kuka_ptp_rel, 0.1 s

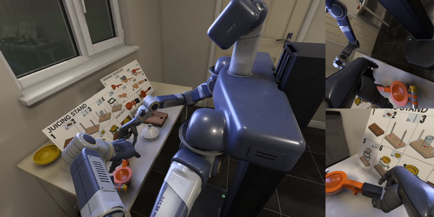R joints 33 50 -81 101 46 -57 50, 463 57 66, -15 49 -86, 94 35 3, 24, tips 14 20 124, 15 74 125, 6 43 74, -10 40 66, -22 39 59. L joints 77 91 -88 109 129 -76 -100, 359 208 152, 26 -17 -95, 52 85 0, 71, tips 15 11 123, 15 -105 124, 6 -43 74, -10 -40 66, -21 -39 60. Torso joints 463. Base. Camera 59 506 671, 34 -75 -57, -92 -39 -3

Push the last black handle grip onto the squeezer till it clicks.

R: PTP_REL {A1 0.63, A2 0.57, A3 0.43, A4 0.24, A5 1.17, A6 -0.40, A7 -0.68}
R: GRIP(24.0)
L: GRIP(71.1)
